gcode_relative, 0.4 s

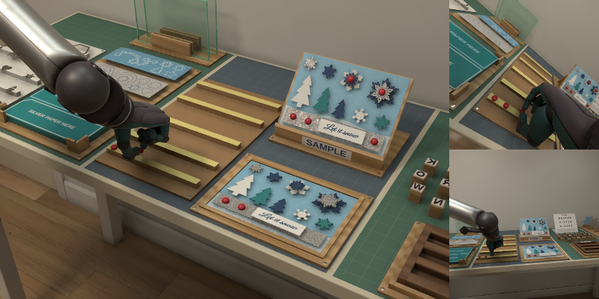R 385 -278 27, 5 -2 -100, 93 -35 6, 1, tips 18 34 106, 19 57 108, 7 44 66, -10 41 60, -22 41 54. Base. Camera -425 -612 644, 80 18 -58, 21 -98 -2

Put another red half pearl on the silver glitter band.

G91 G1 X-31.3 Y-75.4 Z15.1 A0.0 B0.0 C0.0 S0.0
